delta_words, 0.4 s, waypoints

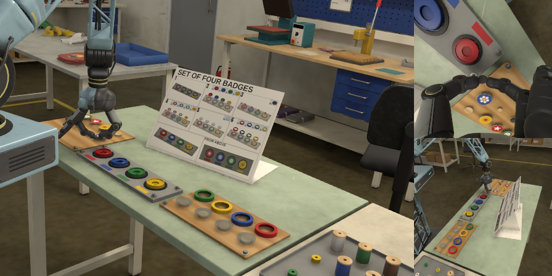R -315 575 1497, -2 100 1, -100 -2 6, 12, tips 0 -20 158, 30 116 165, 0 16 160, -30 116 164. Camera 615, 3 34 94, 100 -9 0

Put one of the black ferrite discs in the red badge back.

R right 31 down 10 near 52 ccw 9 tipright 1 close 4t500502499i500504497m500498499r500501500
